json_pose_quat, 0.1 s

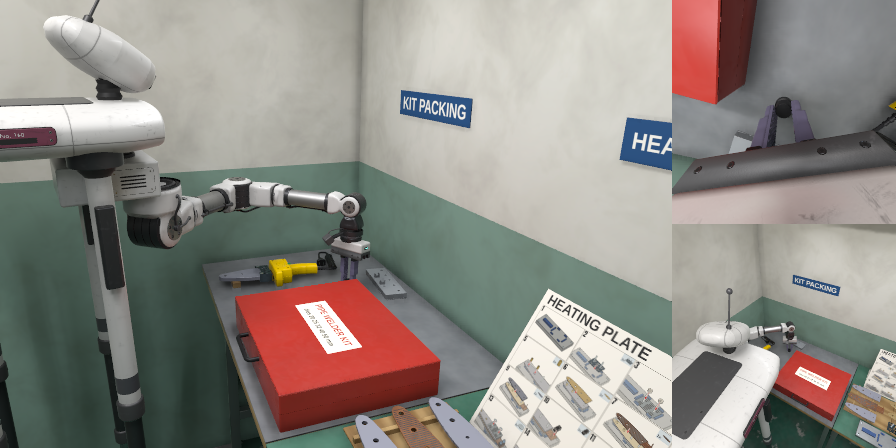R 764 -54 55, -7 -3 -100, -34 94 0, 22. Base. Camera -6 -1250 676, 49 82 -30, 86 -51 1
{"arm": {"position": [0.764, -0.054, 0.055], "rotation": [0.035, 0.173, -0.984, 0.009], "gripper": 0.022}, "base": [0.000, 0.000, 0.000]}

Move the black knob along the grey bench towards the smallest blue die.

{"arm": {"position": [0.725, -0.030, 0.055], "rotation": [0.036, 0.173, -0.984, 0.006], "gripper": 0.000}}
